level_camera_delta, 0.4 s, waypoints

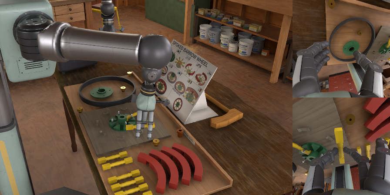R -25 725 1051, -18 98 -4, 12 -2 -99, 11, tips 0 -16 145, 23 90 139, 0 12 147, -23 90 139. L -205 630 1629, 2 97 -24, 44 -23 -87, 64, tips 0 42 145, 23 -39 147, 0 -39 147, -23 -39 147. Base. Camera 1587, 0 49 87, 100 0 0

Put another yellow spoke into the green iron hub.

R499514607500509500489t500504498i500506496m500493498r500504497 L500500500500500500501t500500500i500500500m500500500r500500500 B500500500
